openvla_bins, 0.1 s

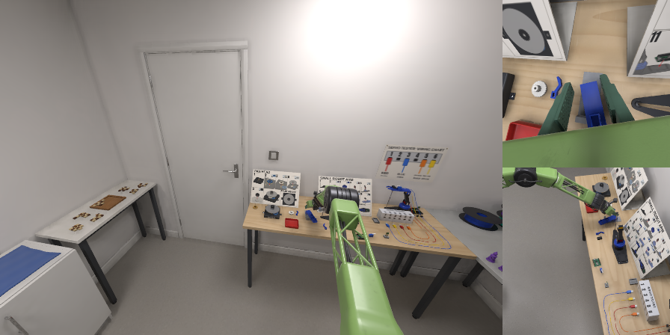R 465 318 1450, -9 42 90, 99 -7 13, 46. Base. Camera 970, 0 -91 -42

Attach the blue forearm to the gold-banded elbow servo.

128 133 130 129 128 129 107 128 128 128
